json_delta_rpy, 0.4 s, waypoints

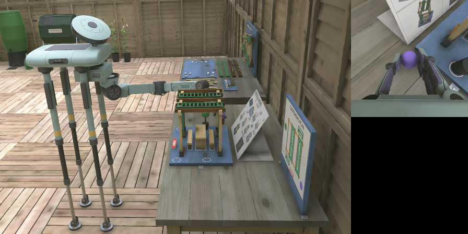R 960 -106 61, 50 -50 -71, -70 -71 0, 37. Base. Camera 857 -2210 962, -9 92 -39, 100 8 -4

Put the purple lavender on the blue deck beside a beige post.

{"arm": {"position": {"x": -112.4, "y": -10.5, "z": 84.4}, "rotation": {"roll": 6.2, "pitch": 2.3, "yaw": 25.1}, "grip": 0.30}, "base": {"forward": 0.1, "left": -0.1, "turn_left": 0.0}}
